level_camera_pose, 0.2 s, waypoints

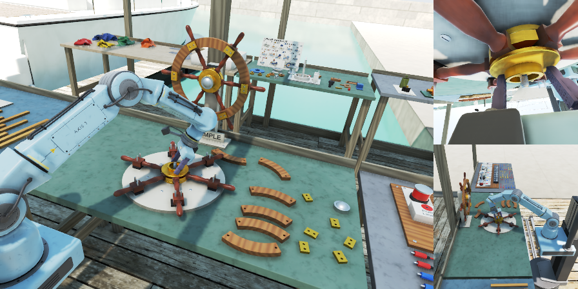R -113 589 929, -51 85 -14, 26 0 -96, 62. Base. Camera 651, 4 48 88, 100 -8 0
R472647482449585486526500404062 B500500500

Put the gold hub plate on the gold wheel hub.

R472645482449585486527500404062
